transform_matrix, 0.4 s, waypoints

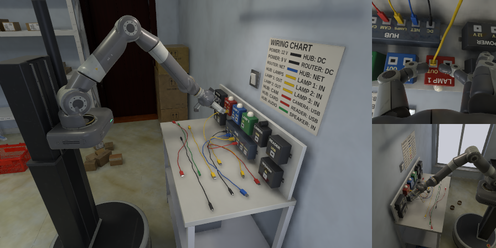R 774 276 187, 77 12 -62, -17 99 -3, 21, tips 0 -24 158, 30 110 169, 0 20 160, -30 105 171. Camera 507 -860 671, 4 89 -45, 100 -4 -1
matrix: -0.609 -0.169 0.775 0.774 -0.125 0.985 0.117 0.276 -0.783 -0.026 -0.621 0.187; gripper: 0.021; thumb: 0.000 -0.024 0.158; index: 0.030 0.110 0.169; middle: 0.000 0.020 0.160; ring: -0.030 0.105 0.171

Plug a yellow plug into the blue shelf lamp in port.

matrix: -0.752 -0.208 0.626 0.759 -0.138 0.978 0.160 0.272 -0.645 0.034 -0.763 0.211; gripper: 0.023; index: 0.030 0.123 0.159; middle: 0.000 0.022 0.160; ring: -0.030 0.124 0.158
